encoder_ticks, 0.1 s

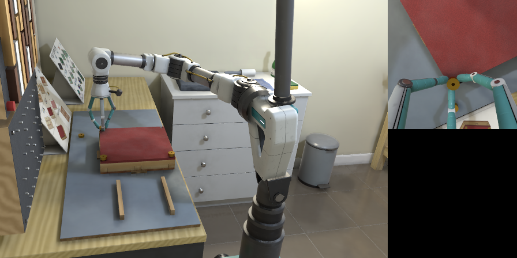R joints 102 64 -84 74 -92 99 159, 605 -440 79, 0 0 -100, 85 53 0, 20, tips 0 -15 199, 17 7 199, -14 6 199. Torso joints 237. Base. Camera 617 1050 784, -24 -87 -43, -97 24 7
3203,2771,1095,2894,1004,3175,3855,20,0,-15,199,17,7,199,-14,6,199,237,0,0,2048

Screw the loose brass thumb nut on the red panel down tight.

3208,2771,1087,2894,1009,3173,3930,22,0,-17,199,16,9,199,-15,9,199,237,0,0,2048
